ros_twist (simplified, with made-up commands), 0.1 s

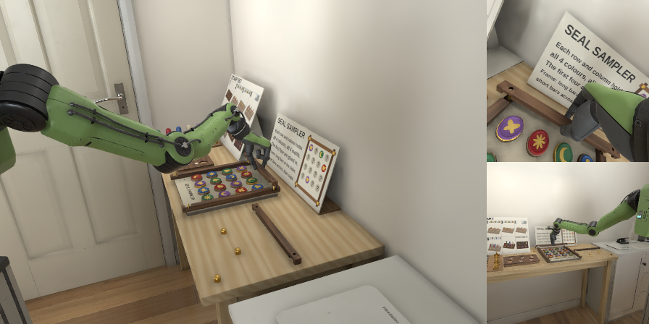R 572 -578 59, -1 0 -100, 34 -94 0, 5, tips 15 32 124, 16 60 126, 6 45 63, -10 38 58. Base. Camera -587 -645 561, 92 10 -39, 8 -99 -7

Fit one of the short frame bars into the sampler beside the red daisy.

twist: {linear: {x: 0.002, y: 0.001, z: -0.024}, angular: {x: 0.00, y: 0.00, z: 0.00}}
gripper: {position: 0.000}
thumb: {thumb_x: 0.000, thumb_y: 0.000, thumb_z: 0.000}
index: {index_x: 0.000, index_y: 0.000, index_z: 0.000}
middle: {middle_x: 0.000, middle_y: 0.000, middle_z: 0.000}
ring: {ring_x: 0.000, ring_y: 0.000, ring_z: 0.000}
cmd_vel: {linear: {x: 0.000, y: 0.000}, angular: {z: 0.00}}
